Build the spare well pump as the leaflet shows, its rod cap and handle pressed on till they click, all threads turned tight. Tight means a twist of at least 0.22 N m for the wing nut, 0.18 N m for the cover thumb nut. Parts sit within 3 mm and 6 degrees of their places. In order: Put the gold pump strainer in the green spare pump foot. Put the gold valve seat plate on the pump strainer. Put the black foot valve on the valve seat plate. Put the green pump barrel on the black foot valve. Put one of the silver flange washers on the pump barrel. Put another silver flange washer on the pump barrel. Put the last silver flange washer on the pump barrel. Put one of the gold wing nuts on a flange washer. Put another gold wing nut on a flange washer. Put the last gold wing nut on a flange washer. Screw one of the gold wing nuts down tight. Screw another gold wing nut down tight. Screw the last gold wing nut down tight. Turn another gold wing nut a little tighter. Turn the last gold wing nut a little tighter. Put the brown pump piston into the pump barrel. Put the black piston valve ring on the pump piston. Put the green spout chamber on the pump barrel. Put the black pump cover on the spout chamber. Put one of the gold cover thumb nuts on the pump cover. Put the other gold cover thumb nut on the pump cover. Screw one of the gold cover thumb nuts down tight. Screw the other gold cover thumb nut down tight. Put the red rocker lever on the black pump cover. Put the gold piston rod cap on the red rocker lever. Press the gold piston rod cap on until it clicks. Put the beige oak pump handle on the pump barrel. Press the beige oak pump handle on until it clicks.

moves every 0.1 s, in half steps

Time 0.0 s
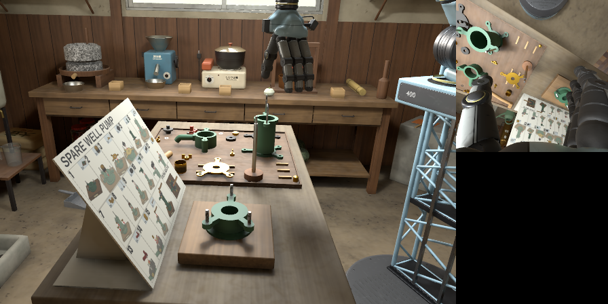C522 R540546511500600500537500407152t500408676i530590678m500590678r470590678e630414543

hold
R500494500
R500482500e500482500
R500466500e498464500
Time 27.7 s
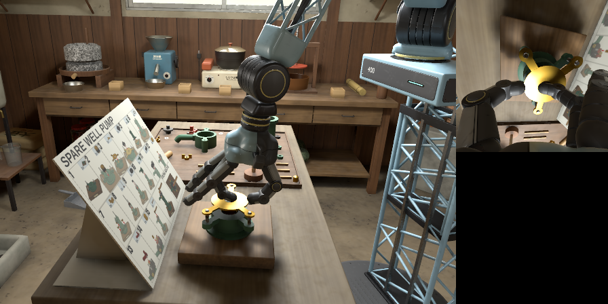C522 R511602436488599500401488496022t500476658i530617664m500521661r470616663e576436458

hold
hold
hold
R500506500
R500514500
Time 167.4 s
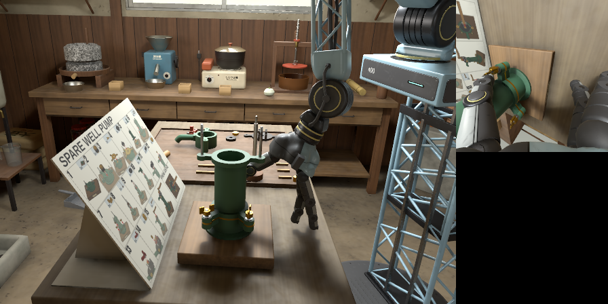C522 R524606448455589504589546492152t500410677i530625657m500591678r470625657e558435480

R484500532t500498499
R494498538500500500500t500497498
R506498537t500496498
R518500532
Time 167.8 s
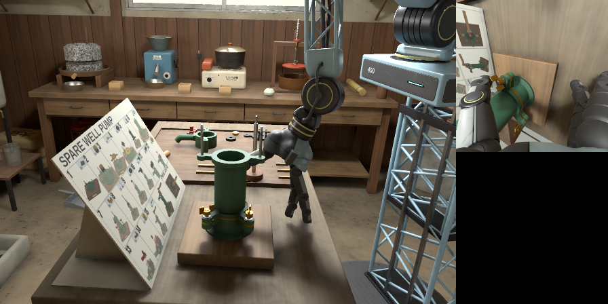C522 R523606454454589504589546494152t500406675i530625657m500591678r470625657e557434484

R528500521
R533502512t500502501
R532502498t500503502
R532502486
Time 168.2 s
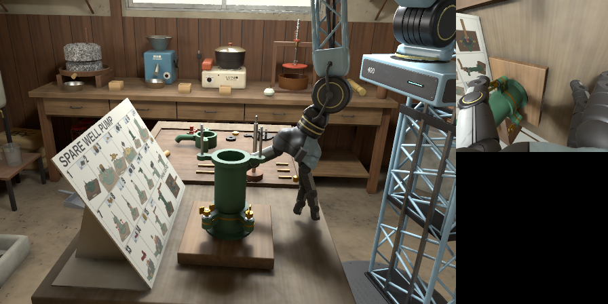C522 R528606457454589504589546493152t500403674i530625657m500591678r470625657e557434484

R523502476t500506503
R516502470t500508504
R504502466t500509504
R492502465t500509504
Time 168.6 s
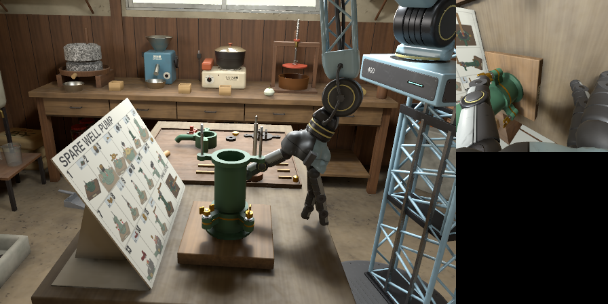C522 R532606451454589504588546492152t500404674i530625657m500591678r470625657e559434480

R479502471t500509504
R470502480
R467502492
R465502504
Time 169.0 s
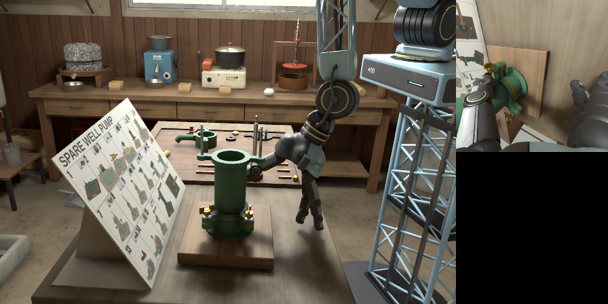C522 R527606447454589504588547492152t500410677i530625657m500591678r470625657e559435479

R468502516t500502501
R473502527
R484500532t500498499
R496500536t500496499
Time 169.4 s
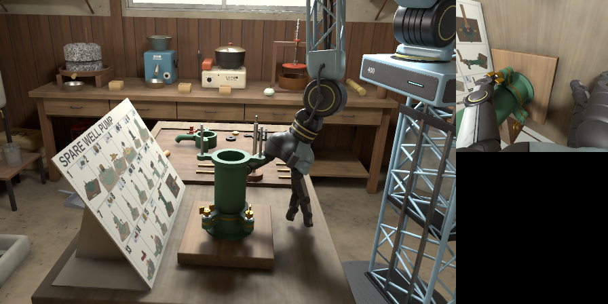C522 R522606451454589504589546494152t500412678i530625657m500591678r470625657e557435482

R510500537t500496498
R522500533t500499499
R530500520
R534502506
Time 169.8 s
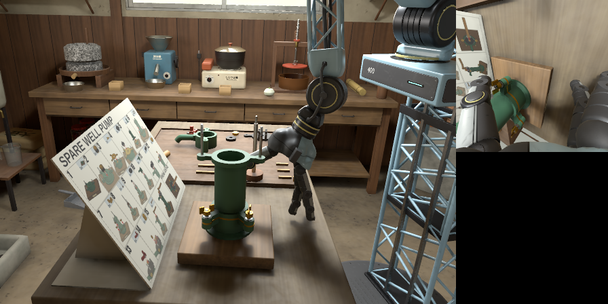C522 R526606457454589504589546493152t500405675i530625657m500591678r470625657e556434485

R531502494t500503501
R528502487t500505502
R517500488
Rt500505503
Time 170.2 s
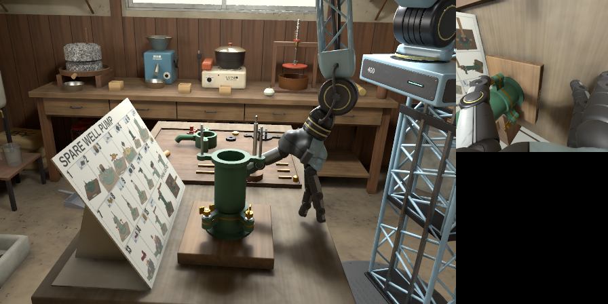C522 R531607455454589504589546492152t500406675i530625657m500591678r470625657e557434483

Rt500505502
hold
R500502496t500504502
R504502484
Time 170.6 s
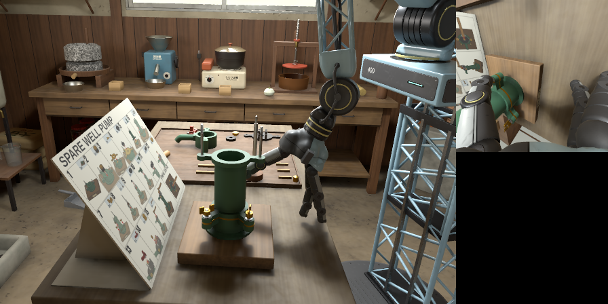C522 R532607455454589504588546492152t500408676i530625657m500591678r470625657e558434483

R505502472
R498500466
R486500468
R474500477t500501500
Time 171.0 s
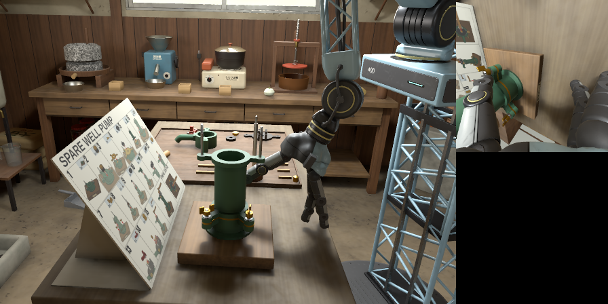C522 R531607449454589504588546492152t500409677i530625657m500591678r470625657e559435479

R467502486
R464502500
R464502512t500499500
R471502525t500498499
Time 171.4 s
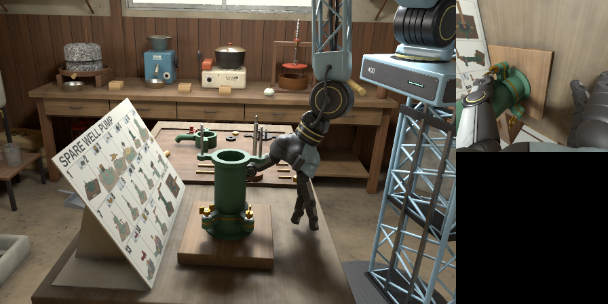C522 R524607448454589504588546493152t500410677i530625657m500591678r470625657e558436480

R482500534e483498528
R496500538t500497499
R506500539t500497499
R520500533t500499499
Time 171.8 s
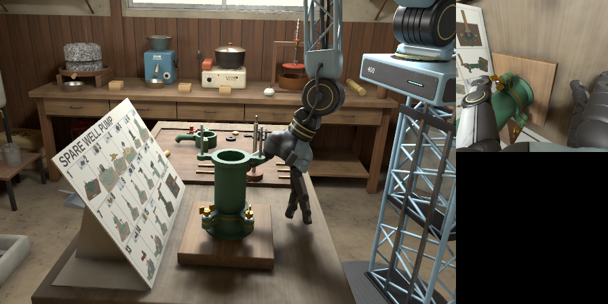C522 R523607454454589504589546494152t500405675i530625657m500591678r470625657e556435484

R529500524
R533502510
R533502496t500504502
R530502483
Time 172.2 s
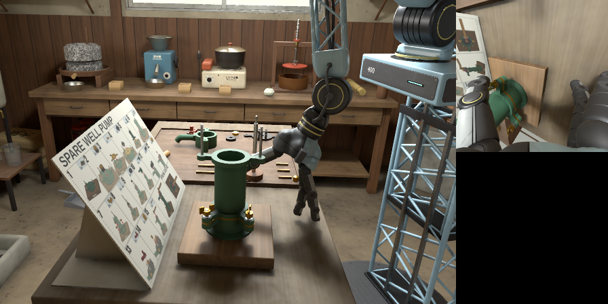C522 R529607457454589504589546493152t500403674i530625657m500591678r470625657e556435485

R525502473t500506503
R512500467t500507504
R498500464t500508504
R486502468
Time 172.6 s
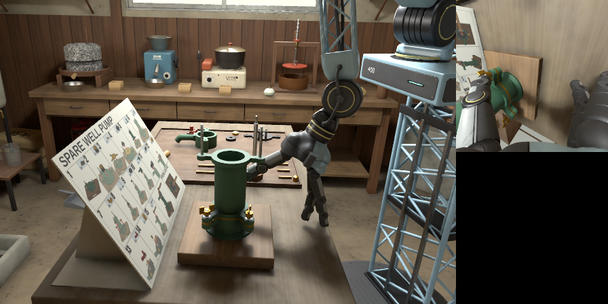C522 R532607450454589504588546492152t500406675i530625657m500591678r470625657e558435480

R475502475t500506503
R467502486
R464502498t500502501
R466502512t500501500
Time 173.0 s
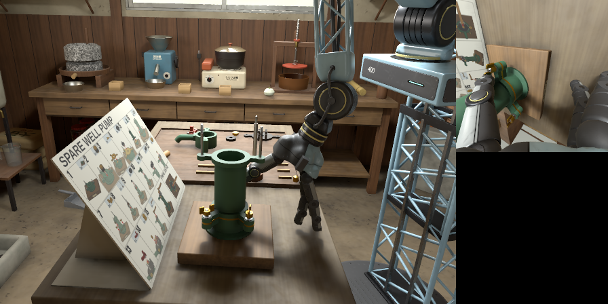C522 R526607447454589504588546492152t500411678i530625657m500591678r470625657e558436479

R471502525
R482500534t500497498
R494500538
R506500539t500495498
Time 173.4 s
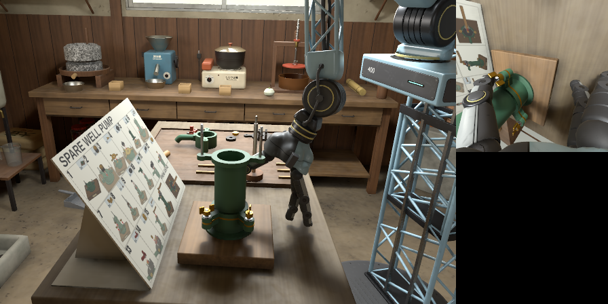C522 R522607452454589504589546494152t500409677i530625657m500591678r470625657e556435483

R518502534t500497499
R528502521
R533502508
R533500494t500504501
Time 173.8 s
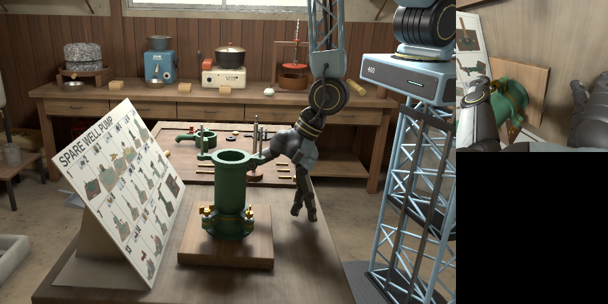C522 R527607457454589504589546493152t500403674i530625657m500591678r470625657e555435485

R528500485t500505502
R517500488t500507503
hold
Rt500510504
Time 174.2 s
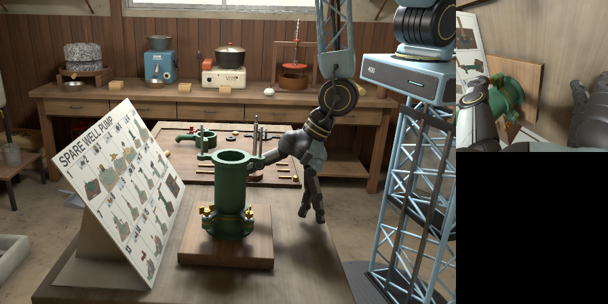C522 R531607455454589504588546492152t500402673i530625657m500591678r470625657e557435483

hold
Rt500511505
R497502506t500511505
R497496510t500511505
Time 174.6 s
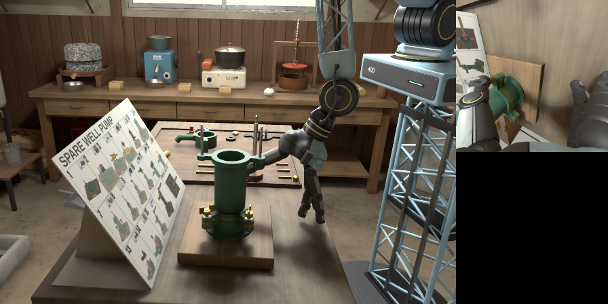C522 R531606455453588504588547492152t500405674i530625657m500591678r470625657e557435483

R509480507500496496500t500511505
R529466497500492496500t500510504
R555468478500480498500t500502501
R575478456500468498500t500495498
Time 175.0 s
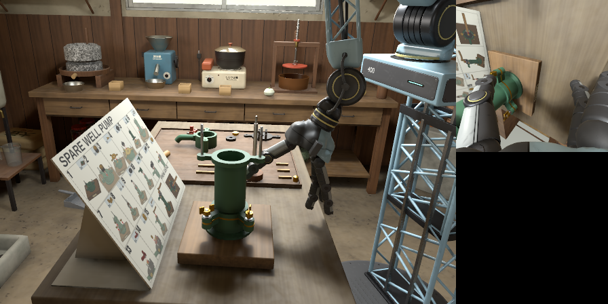C522 R537601454454589500589546500152t500414679i530625657m500591678r470625657e561429484

R574490434500458500500t500493498
R556494418500454500500t500494498
R514496411500456500500
R476498415498462498500
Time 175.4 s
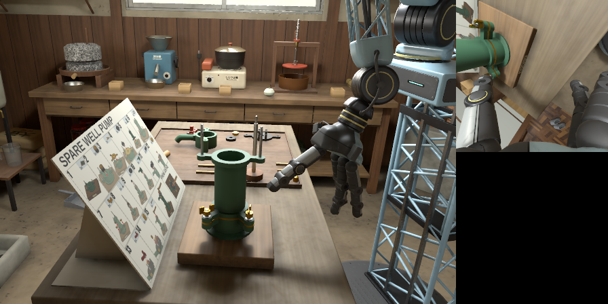C522 R548599437456589486584546528152t500408676i530625657m500591678r470625657e566428478

R458510443498476498500
R461518473498488500500
R475514491
R488508499
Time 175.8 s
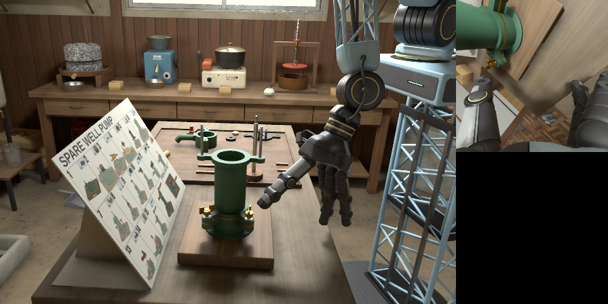C522 R541602428459589481580545538152t500407676i530625657m500591678r470625657e564431478

R496502500
R498500500
hold
hold
hold
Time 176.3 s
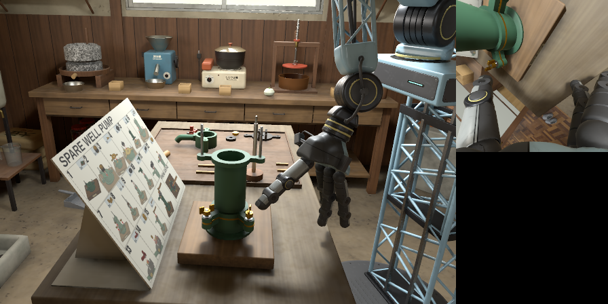C522 R540602428459589480581546538152t500407676i530625657m500591678r470625657e563432478

R496510502
R492520503
R492520501
R494514499
